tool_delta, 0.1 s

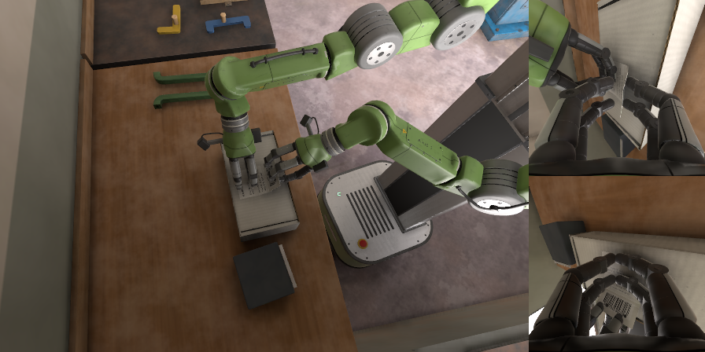R -24 715 275, 12 83 -55, -20 56 80, 0, tips 18 -8 146, 18 5 144, -18 4 144, -18 -9 146. L 45 692 293, -77 61 -18, 60 79 14, 14, tips 19 18 146, 18 -12 145, -18 -11 145, -18 17 146. Base. Camera 803, 3 93 38, 100 -3 0

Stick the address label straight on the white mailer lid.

R498502503500499500501t500503499i500501500m500500500r500504498 L500500500500500500504t500500500i500498501m500497501r500502500 B500500500
